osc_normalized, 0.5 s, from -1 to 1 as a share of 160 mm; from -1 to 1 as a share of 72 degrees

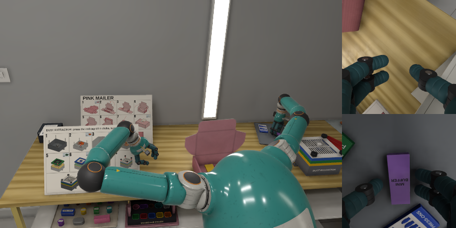R 454 -718 20, 0 0 -100, -20 98 0, 41, tips 0 -30 145, 12 28 146, -12 28 146. L 445 204 150, 4 -50 -87, -7 86 -50, 26, tips 0 22 145, 12 -21 146, -12 -21 146. Base. Camera -471 658 944, 75 -46 -48, -51 -86 3

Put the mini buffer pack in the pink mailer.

[-0.001, 0.000, -0.004, 0.000, 0.000, 0.000, 0.69, 0.000, 0.057, -0.002, 0.000, -0.052, -0.001, 0.000, -0.047, 0.000, 0.000, 0.000, 0.000, 0.000, 0.000, 0.000, 0.58, 0.000, 0.000, 0.000, 0.000, 0.000, 0.000, 0.000, 0.000, 0.000, 0.000, 0.000, 0.000]
